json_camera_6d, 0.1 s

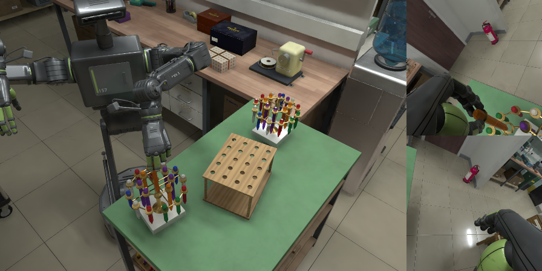R -595 -53 1012, 0 72 69, 25 67 -70, 96, tips 15 -12 123, 21 106 124, 4 106 125, -13 107 122, -28 104 102. L -150 87 971, -1 73 68, -24 -66 71, 10, tips 14 -33 124, 24 -59 126, 6 -57 124, -10 -41 59, -21 -40 54. Base. Camera 1067, 0 -73 -68
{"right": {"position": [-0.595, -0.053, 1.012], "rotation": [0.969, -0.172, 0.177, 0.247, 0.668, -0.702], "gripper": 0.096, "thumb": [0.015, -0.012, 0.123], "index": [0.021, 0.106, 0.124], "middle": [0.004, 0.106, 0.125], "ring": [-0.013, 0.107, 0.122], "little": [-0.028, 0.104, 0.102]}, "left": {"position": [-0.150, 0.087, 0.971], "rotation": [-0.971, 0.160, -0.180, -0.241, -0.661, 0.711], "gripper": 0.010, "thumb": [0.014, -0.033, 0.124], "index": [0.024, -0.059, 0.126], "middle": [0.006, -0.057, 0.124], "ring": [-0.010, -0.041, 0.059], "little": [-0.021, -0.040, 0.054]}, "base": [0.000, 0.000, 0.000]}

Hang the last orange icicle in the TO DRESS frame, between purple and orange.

{"right": {"position": [-0.595, -0.053, 1.012], "rotation": [0.969, -0.171, 0.178, 0.247, 0.668, -0.702], "gripper": 0.096, "thumb": [0.015, -0.012, 0.123], "index": [0.021, 0.106, 0.124], "middle": [0.004, 0.106, 0.125], "ring": [-0.013, 0.107, 0.122], "little": [-0.028, 0.104, 0.102]}, "left": {"position": [-0.150, 0.092, 0.975], "rotation": [-0.971, 0.161, -0.180, -0.241, -0.661, 0.711], "gripper": 0.000, "thumb": [0.015, -0.039, 0.123], "index": [0.023, -0.053, 0.124], "middle": [0.006, -0.057, 0.125], "ring": [-0.010, -0.041, 0.059], "little": [-0.021, -0.040, 0.054]}, "base": [0.000, 0.000, 0.000]}
